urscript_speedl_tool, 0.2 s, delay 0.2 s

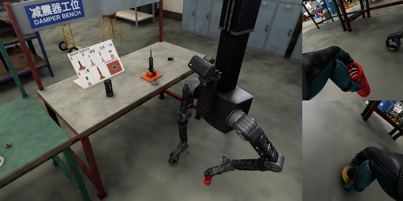R 184 1722 1286, 1 100 0, -93 1 -37, 49, tips 15 12 125, 24 76 125, 6 76 125, -10 42 56. L 442 1531 1014, -9 96 25, 98 4 21, 46, tips 15 -13 125, 23 -74 126, 6 -74 126, -10 -43 55. Base. Camera 1748, -1 60 80, 100 3 0

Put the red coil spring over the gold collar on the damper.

speedl(in_tool([0.000, -0.005, -0.019, 0.00, 0.00, 0.00]), a=5) # right
rq_move(165) # right
set_thumb([0.000, 0.000, 0.000]) # right
set_index([0.000, 0.000, 0.000]) # right
set_middle([0.000, 0.000, 0.000]) # right
set_ring([0.000, 0.000, 0.000]) # right
speedl(in_tool([0.000, 0.000, 0.000, 0.00, 0.00, 0.00]), a=5) # left
rq_move(172) # left
set_thumb([0.000, 0.000, 0.000]) # left
set_index([0.000, 0.000, 0.000]) # left
set_middle([0.000, 0.000, 0.000]) # left
set_ring([0.000, 0.000, 0.000]) # left
set_base([0.000, 0.000, 0.00])
